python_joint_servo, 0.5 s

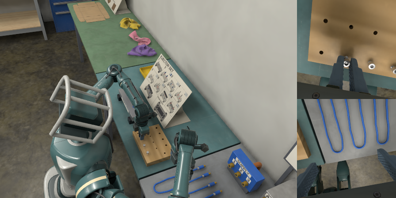R joints 123 55 -89 106 -63 111 -124, 384 -251 247, 0 0 -100, 0 -100 0, 110. L joints 109 34 -102 121 103 -81 84, 354 92 65, 0 0 -100, -1 -100 0, 11. Torso joints 278. Base. Camera 15 -673 1140, 32 66 -68, 92 -39 5
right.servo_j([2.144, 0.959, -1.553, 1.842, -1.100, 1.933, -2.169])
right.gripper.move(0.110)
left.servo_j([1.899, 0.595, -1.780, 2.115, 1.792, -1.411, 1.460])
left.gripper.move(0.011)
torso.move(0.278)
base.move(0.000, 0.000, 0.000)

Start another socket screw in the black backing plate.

left.servo_j([2.014, 0.806, -1.748, 2.138, 1.910, -1.532, 1.543])
left.gripper.move(0.000)
